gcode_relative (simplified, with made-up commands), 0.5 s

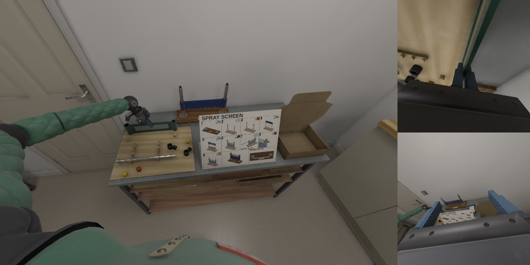R 538 -536 1616, 86 41 -31, 39 -91 -12, 110. L 800 435 871, 9 -36 -93, 97 26 0, 6. Base. Head 8 48. Camera 139 10 1599, 66 9 -75, 14 -99 0

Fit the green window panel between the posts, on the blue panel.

T1 G91 G1 X0.2 Y0.3 Z0.0
T2 G91 G1 X2.8 Y-3.0 Z44.7 A0.0 B0.0 C0.0 S0.0
